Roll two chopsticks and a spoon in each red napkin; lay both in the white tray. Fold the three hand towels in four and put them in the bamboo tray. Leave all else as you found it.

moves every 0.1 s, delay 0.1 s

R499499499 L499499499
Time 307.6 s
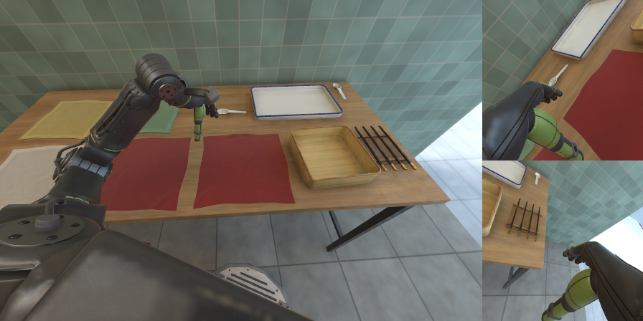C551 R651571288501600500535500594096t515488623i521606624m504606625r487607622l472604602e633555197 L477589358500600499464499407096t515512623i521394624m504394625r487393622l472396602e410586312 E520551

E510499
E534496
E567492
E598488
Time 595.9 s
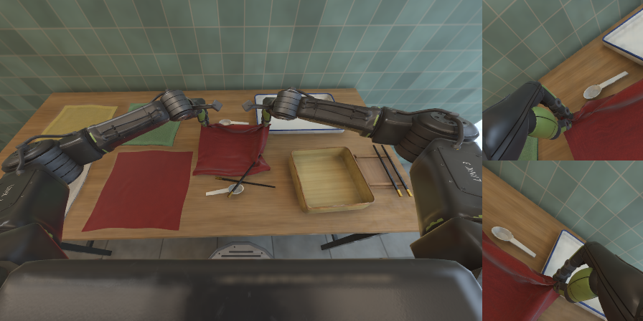C557 R528624374493599511499489599000t513534625i523546624m508548625r490543556l478542551e596567304 L469623376507599511501511401000t515462625i524452625m507451625r490457556l478458551e405578296 E500557

R500506515502500500500 L500507515502500500500
R499505516503500501500 L500506515503500500500
R499506515 L499506515
R500505514502500500500 L499505515502499500500
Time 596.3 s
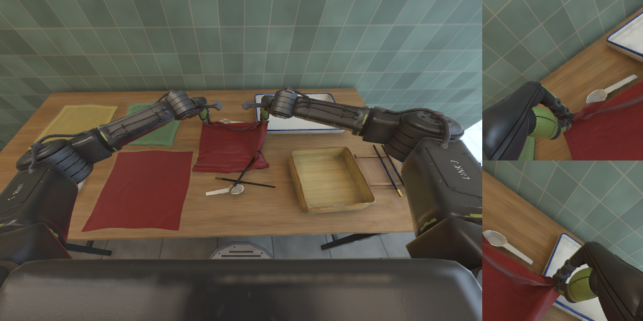C557 R528627381493599514499486599000t513534625i523546624m508548625r490543556l478542551e593568305 L469626382507599514501513401000t515462625i524452625m507451625r490457556l478458551e408579298 E500557

R500504514502500500500 L500504514503500500500e509499506
R500504514502500500500 L500504513
R499504513502500500500 L500503513502500500500
R500503511502501500500 L500504511
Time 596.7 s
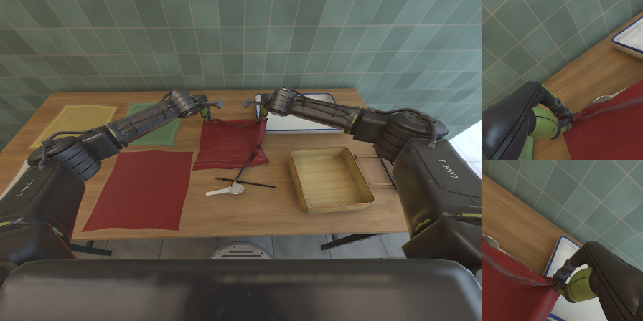C557 R527630387493598516499484599000t513534625i523546624m508548625r490543556l478542551e589570306 L469628389507598516501516401000t515462625i524452625m507451625r490457556l478458551e411579300 E500557

R500501506 L500502506501500500500
R500499501501500500500
hold
hold
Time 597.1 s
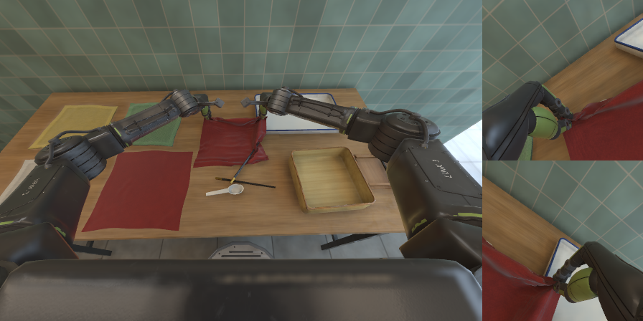C557 R527631390493598518499482598000t513534625i523546624m508548625r490543556l478542551e587571307 L469629392507598517501517402000t515462625i524452625m507451625r490457556l478458551e414580301 E500557

hold
R501499499
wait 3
L500503501
L499508503
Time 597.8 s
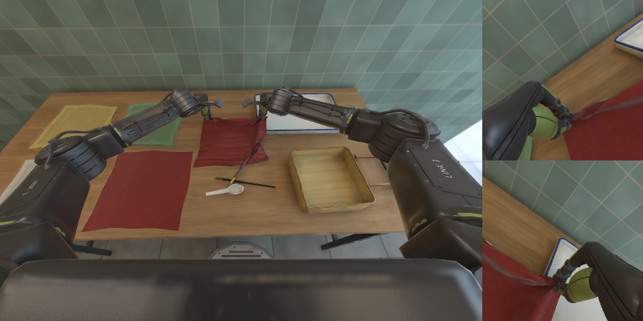C557 R527631390493598518499482598000t513534625i523546624m508548625r490543556l478542551e587571307 L469630392507598517501517402000t515462625i524452625m507451625r490457556l478458551e414580301 E500557

R501499499 L499510504
L499510504
L499510504
L499510504
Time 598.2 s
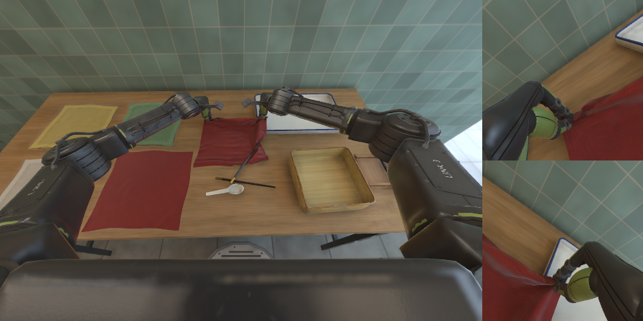C557 R528631390493598518499482598000t513534625i523546624m508548625r490543556l478542551e587571307 L468634394507598517501517401000t515462625i524452625m507451625r490457556l478458551e416582301 E500557

L499510504
L499509503
L499505501
hold
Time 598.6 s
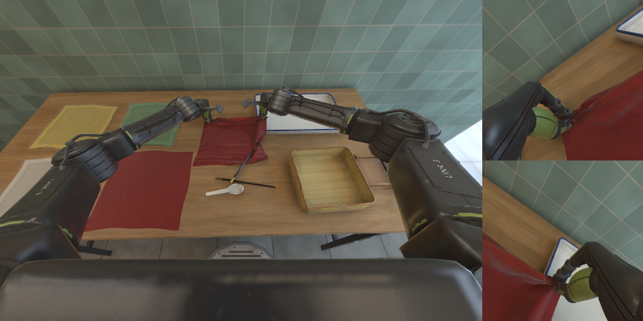C557 R528631390493598518499482598000t513534625i523546624m508548625r490543556l478542551e587571307 L468639396507598517501517401000t515463625i524452625m507451625r490457556l478458551e419583301 E500557

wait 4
L500498499
hold
hold
hold
Lt502482493i497506497m498506496r499500501
Lt501495497i500493501m499494499r500502503l501502502
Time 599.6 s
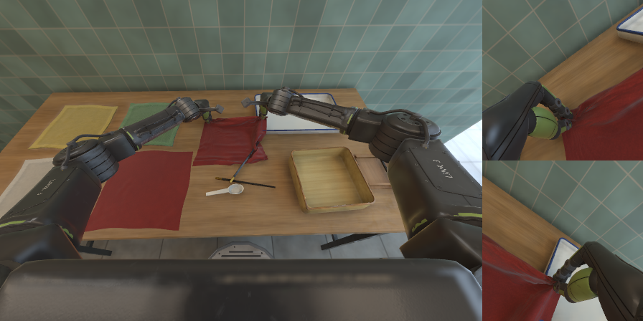C557 R528631390493598518499482598000t513534625i523546624m508548625r490543556l478542551e587571307 L468639396507598517501517402000t515463625i524452625m507451625r490457556l478458551e419584301 E500557

Lt501510499i501483502m500482500r500502505l501502505
Lt501515500i500481501m501479501r500502508l501502507
Lt500516501i500481499m500484501l500501506
Lt500508500i500489499m500493500r500500504
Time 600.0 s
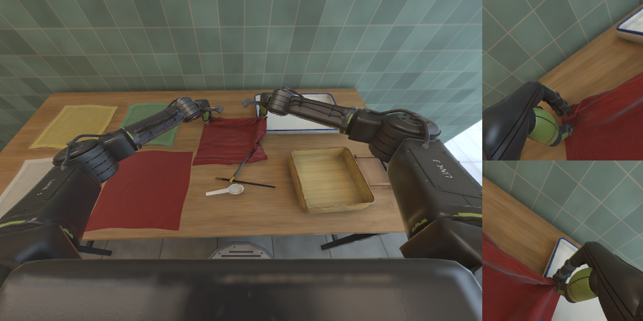C557 R528631390493598518499482598000t513534625i523546624m508548625r490543556l478542551e587571307 L468639396507598517501517402028t515475625i524434626m506431626r490460564l479461558e419584301 E500557

Lr500500502
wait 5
L500498499
L500497499
L500494499
